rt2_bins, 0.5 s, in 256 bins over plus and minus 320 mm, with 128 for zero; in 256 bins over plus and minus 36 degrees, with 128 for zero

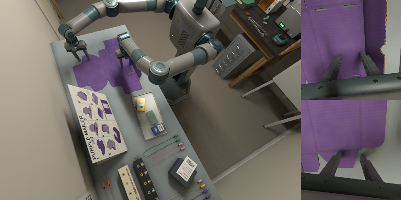R 796 -274 15, -7 3 -100, 94 -33 -8, 60. L 534 -85 15, 0 0 -100, -100 9 0, 59. Base. Camera 815 545 960, -28 -27 -92, -85 52 11

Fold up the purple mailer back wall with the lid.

0 124 130 129 128 128 128 136 128 128 127 128 128 128 136 128 128 128
